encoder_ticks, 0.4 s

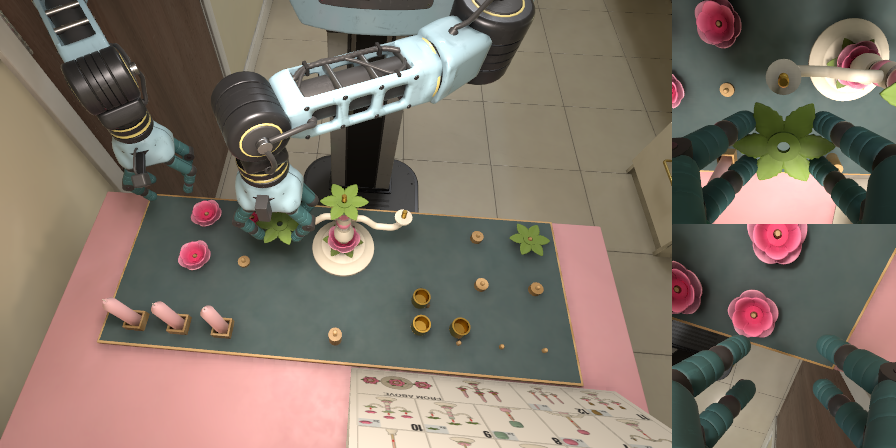R joints 76 78 -80 117 -94 88 -72, 410 -335 123, 0 0 -100, 34 -94 0, 44, tips 19 -30 131, 19 30 131, -19 30 131, -19 -30 131. L joints 91 -16 -86 45 88 -93 -28, 501 -119 172, 0 0 -100, -2 100 0, 37, tips 19 27 131, 19 -27 131, -19 -27 131, -19 26 131. Torso joints 686. Base. Camera 783 -6 696, -48 -5 -87, -9 100 -1
2910,2941,1139,3377,973,3046,1230,44,19,-30,131,19,30,131,-19,30,131,-19,-30,131,3078,1866,1070,2559,3044,988,1732,37,19,27,131,19,-27,131,-19,-27,131,-19,26,131,686,0,0,2048

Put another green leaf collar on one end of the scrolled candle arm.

2910,2941,1138,3377,973,3046,1230,44,19,-30,131,19,30,131,-19,30,131,-19,-30,131,3063,1929,1075,2739,3038,981,1848,22,19,24,131,19,-21,129,-19,-22,130,-19,21,130,686,0,0,2048
